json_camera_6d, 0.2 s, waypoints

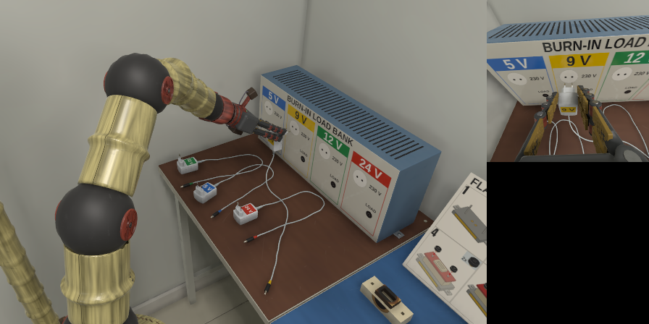R 97 -102 1272, 69 18 70, 53 54 -66, 42. Base. Camera 883, 1 -79 -62
{"arm": {"position": [0.097, -0.102, 1.272], "rotation": [0.494, -0.824, -0.278, 0.527, 0.538, -0.658], "gripper": 0.042}, "base": [0.000, 0.000, 0.000]}

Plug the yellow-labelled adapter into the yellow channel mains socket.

{"arm": {"position": [0.101, -0.104, 1.273], "rotation": [0.489, -0.830, -0.269, 0.539, 0.529, -0.656], "gripper": 0.030}, "base": [0.000, 0.000, 0.000]}
